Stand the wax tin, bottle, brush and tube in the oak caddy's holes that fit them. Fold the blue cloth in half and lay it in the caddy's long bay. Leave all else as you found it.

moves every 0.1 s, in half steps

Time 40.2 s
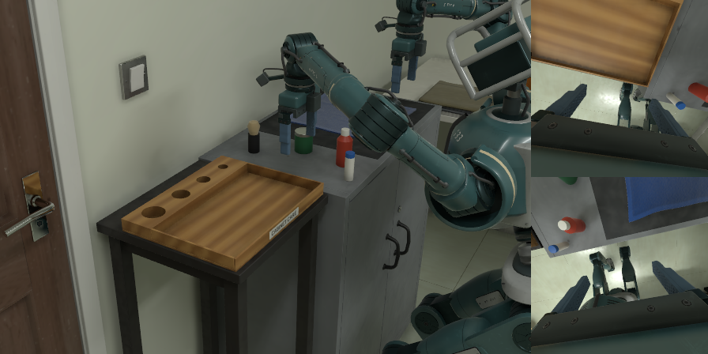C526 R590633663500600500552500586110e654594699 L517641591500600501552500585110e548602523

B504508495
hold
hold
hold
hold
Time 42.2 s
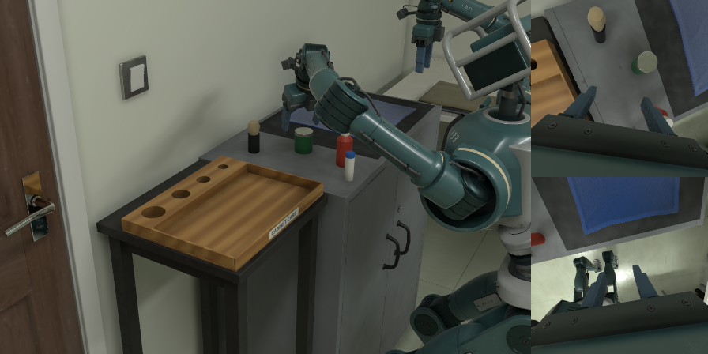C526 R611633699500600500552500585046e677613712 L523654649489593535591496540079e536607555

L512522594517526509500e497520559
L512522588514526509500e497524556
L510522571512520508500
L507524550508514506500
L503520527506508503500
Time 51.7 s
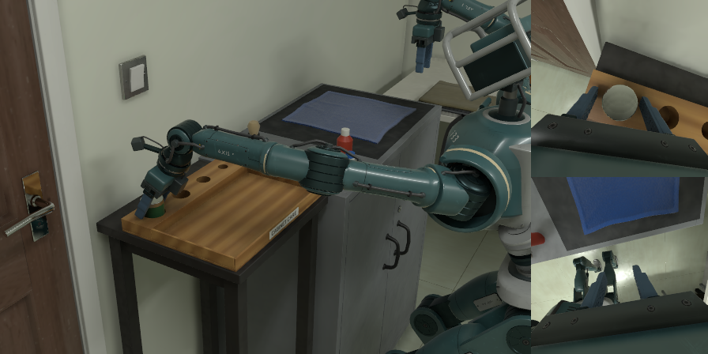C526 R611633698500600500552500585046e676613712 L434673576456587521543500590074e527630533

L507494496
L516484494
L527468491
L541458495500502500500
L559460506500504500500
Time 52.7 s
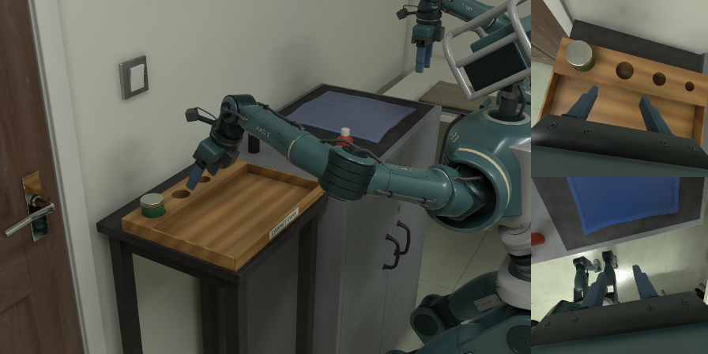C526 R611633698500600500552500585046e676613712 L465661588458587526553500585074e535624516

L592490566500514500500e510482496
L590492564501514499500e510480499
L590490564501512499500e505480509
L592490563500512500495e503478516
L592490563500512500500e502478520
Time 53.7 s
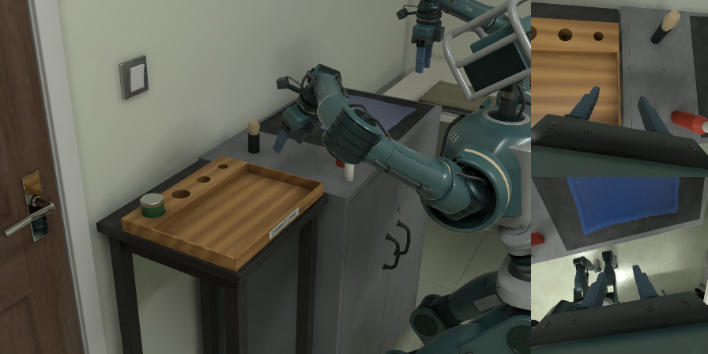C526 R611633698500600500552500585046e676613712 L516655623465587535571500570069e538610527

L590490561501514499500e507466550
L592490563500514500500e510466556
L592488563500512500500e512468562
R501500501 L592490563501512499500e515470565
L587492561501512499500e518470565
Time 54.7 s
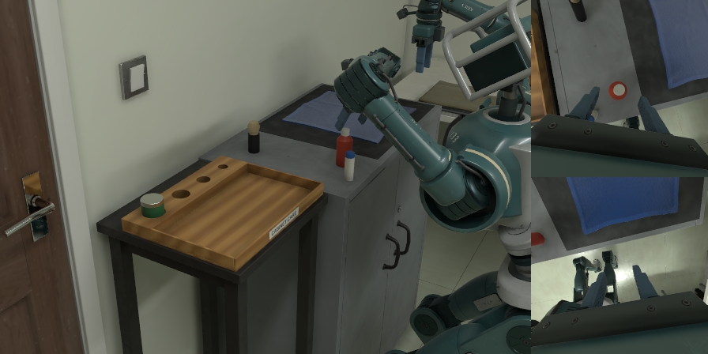C526 R612633699500600500552500585046e677613712 L555654650473587541583500556069e545596556

L506508503500502500500
hold
hold
L496510501
L496522504
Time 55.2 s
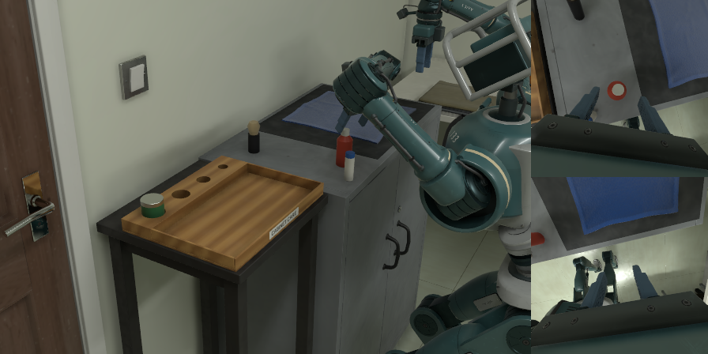C526 R612633698500600500552500585046e677613712 L555656650473587541583500555069e545597557

L494536508
L494546511
L492550510e496508520
L492546510
L495540510501500501500
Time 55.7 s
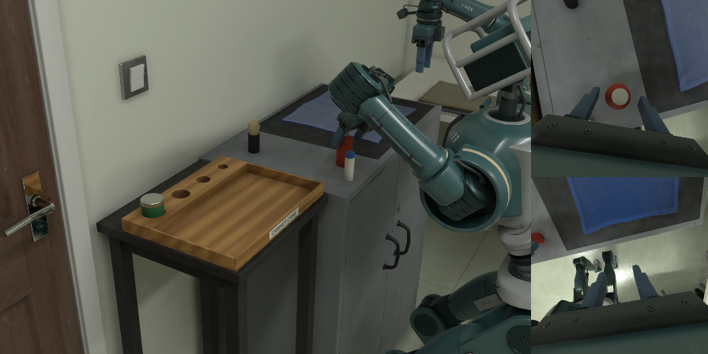C526 R612633699500600500552500585046e677613712 L553669653473587541583500555069e543600562

L495536507
L497526506
L497518503
L499508501
hold
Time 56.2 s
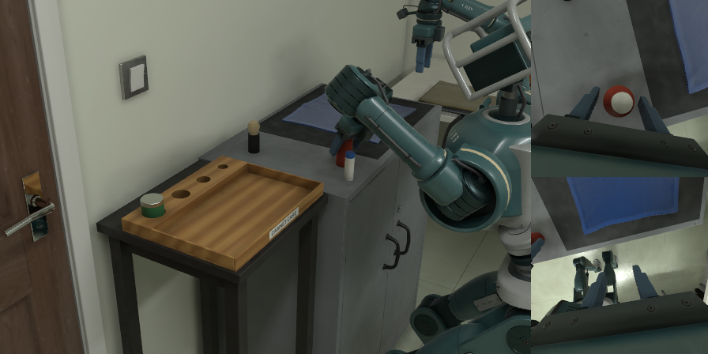C526 R612633699500600500552500585046e677613712 L552674654472587542583500555069e542602565

hold
L500500500500500500462
hold
hold
hold
hold
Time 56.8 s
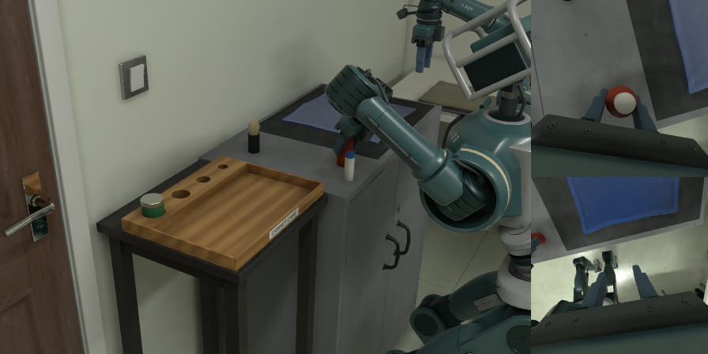C526 R612633699500600500552500585046e677613712 L552674654472587542583500556042e542602565

hold
hold
hold
L501490501
L499476501
L496458498500498500500
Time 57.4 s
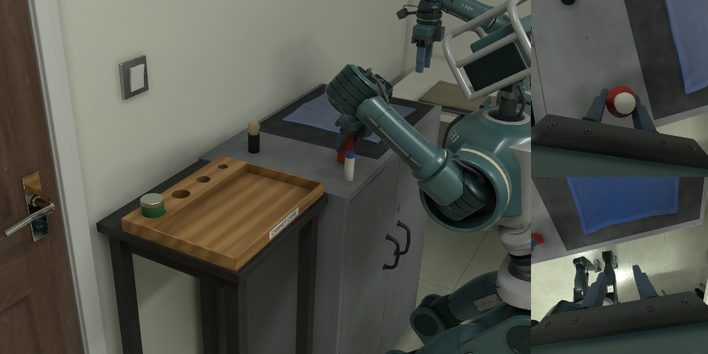C526 R612633699500600500552500585046e677613712 L552670654472587541583500556040e542601564

L489446494
L470448484500496500500e502490466
L449460473500492500500e497496457
L430476461500490500500e486508448
L415490453500488500500e482516444
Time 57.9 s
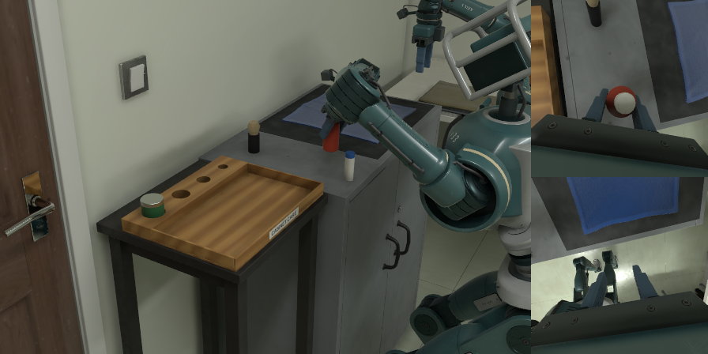C526 R612633699500600500552500585046e677613712 L539660647470587540579500561040e541600554

L406496450500486500500e482520444
L405498448500486500500e483524445
L405498446500486500500e486524448
L405498446499486501500e488522454
L405498448499486501500e491522460
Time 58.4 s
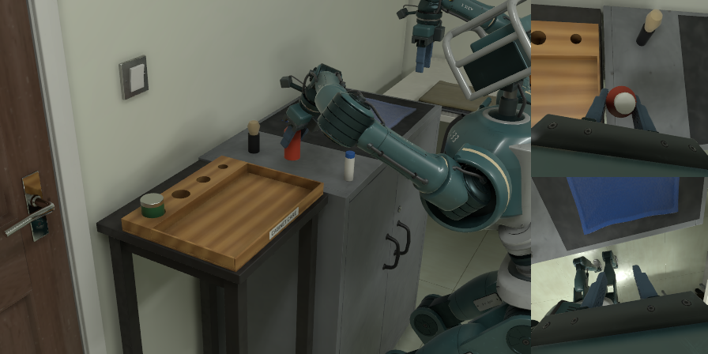C526 R611633698500600500552500585046e677613712 L513659633465587535571500571040e537607539

L405498448500486500500e492522464
L406498447500484500500
L406498447500484500500
L405498448499486501500
L405498448499486501500e495516486
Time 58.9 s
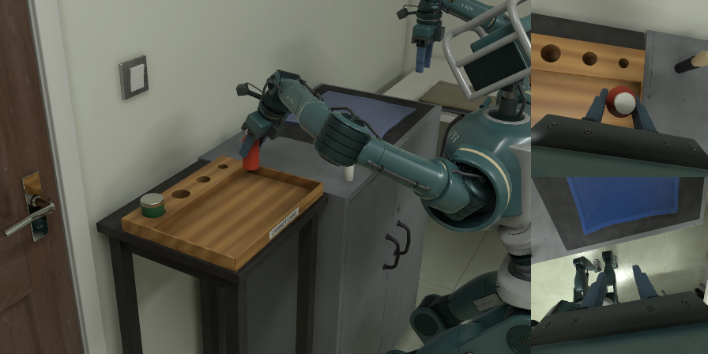C526 R611633699500600500552500585046e677613712 L487659618461587530560500580040e534613531

L406498447501486501500e495514491
L408496449501486501500e493516495
L406496447499486501500e491516505
L405498448499486501500e489514512
L410500451500486500500e488516516
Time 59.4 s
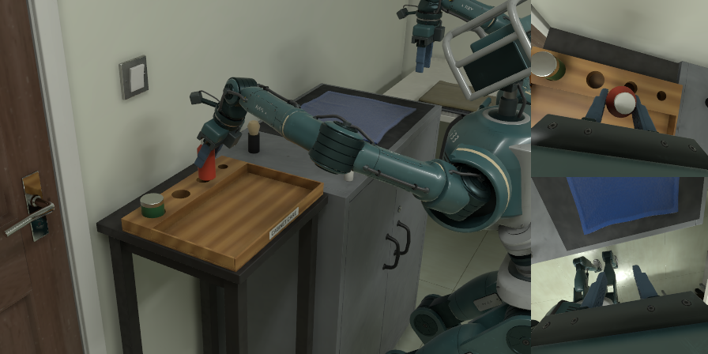C526 R611633699500600500552500585046e677613712 L463658605457587525551500586040e532618532

L420502456500488500500e489516521
L439508466500492503500
L457512477500494503500
L478512488500496500500
L493510498
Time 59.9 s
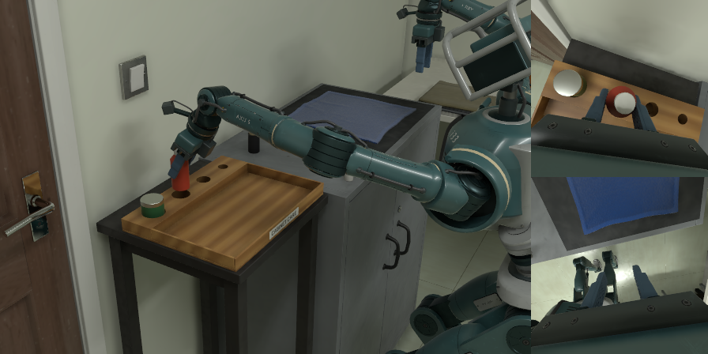C526 R611633699500600500552500585046e677613712 L448661596456587522544500590040e529622536

hold
L500502500
hold
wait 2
L501502501
L500506500
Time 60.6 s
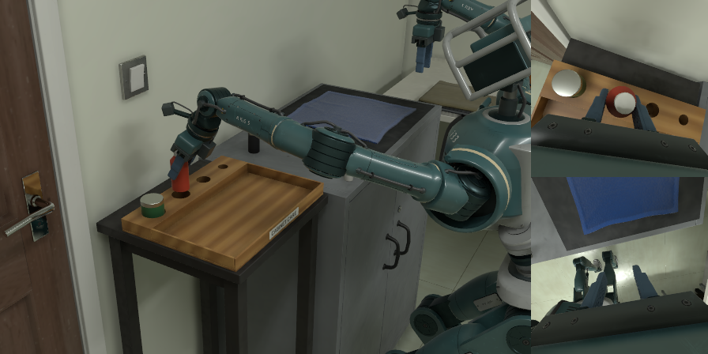C526 R611633699500600500552500585046e677613712 L448662597456587522544500590040e529622536

L500508500
L500510500
L500510500
L500510500
L500510500
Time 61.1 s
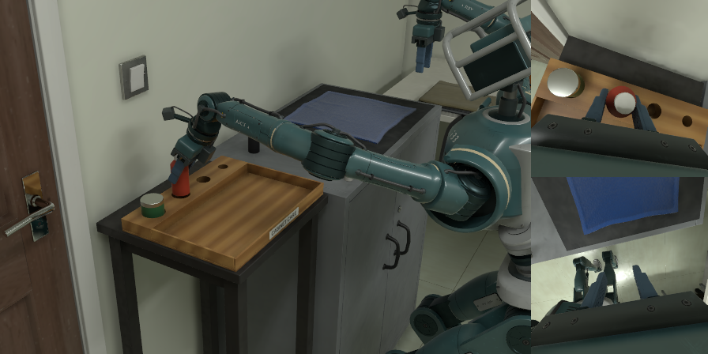C526 R611633699500600500552500585046e677613712 L448665597456587522544500590040e528623535

L500510500
L500510500
L500510500
L500510500
L500510500
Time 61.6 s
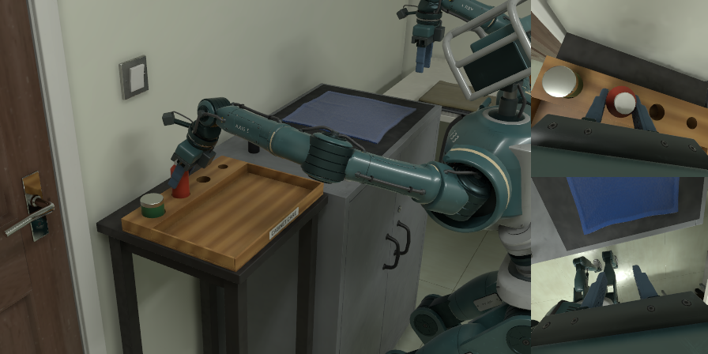C526 R611633699500600500552500585046e677613712 L448667597456587522544500590040e528625535

L500510500
L500510500
L500508500
L500508500
L500510500
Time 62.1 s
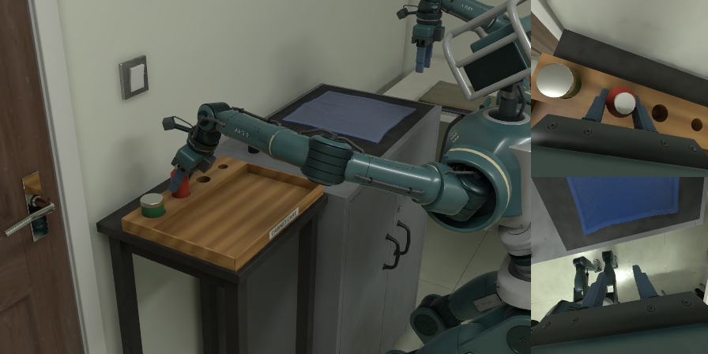C526 R611633699500600500552500585046e677613712 L448670597456587522544500590040e528626534

L500510500
L501508499
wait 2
L500500500
hold
L500502500500500500522
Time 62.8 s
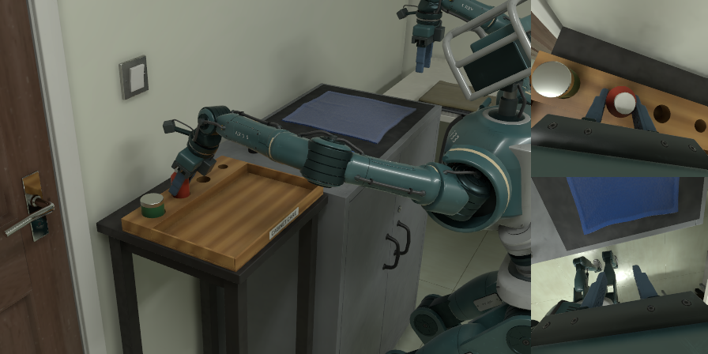C526 R612633699500600500552500585046e677613712 L448672597455587522544500590040e528626534

hold
hold
hold
hold
hold
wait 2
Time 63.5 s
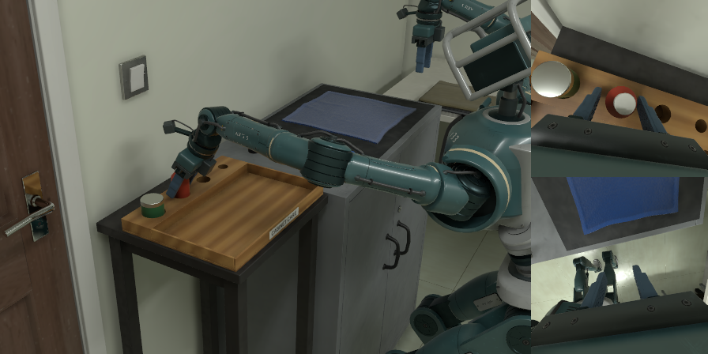C526 R612633699500600500552500585046e677613712 L448672597455587522544500590062e528626534

L506492497e504488496
L514482495
L526468493
L537460493
L548458508500502500500
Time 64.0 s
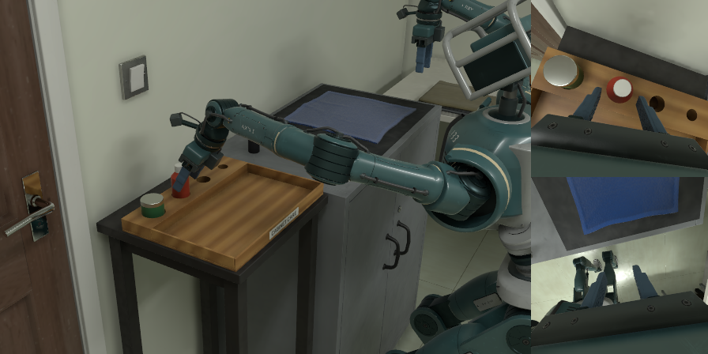C526 R611633699500600500552500585046e677613712 L453666595455587522544500590062e530623530

L557464527500504500500
L561472550500506500500e511474506
L565478566500508500500e507472520
L568484573500508500500e506474527
L568486576500508500500e504476534
